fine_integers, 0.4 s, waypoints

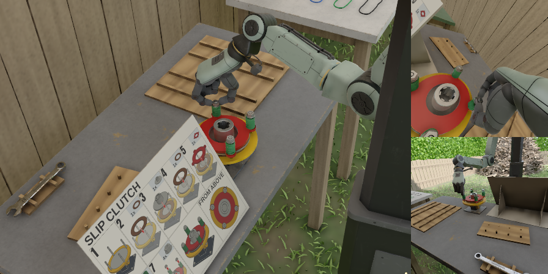R 225 554 141, 0 0 -100, -33 94 0, 6, tips 21 37 129, 25 72 131, 8 53 81, -13 49 72. Base. Camera -866 82 1149, 66 31 -69, 37 -93 -6
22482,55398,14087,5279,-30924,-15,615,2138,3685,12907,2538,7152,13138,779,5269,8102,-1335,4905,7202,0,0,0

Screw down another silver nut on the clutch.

22556,55233,13969,-2552,-31315,-37,0,2423,5147,12227,2716,5662,12292,780,5321,7667,-1336,5040,6817,5,-1,2
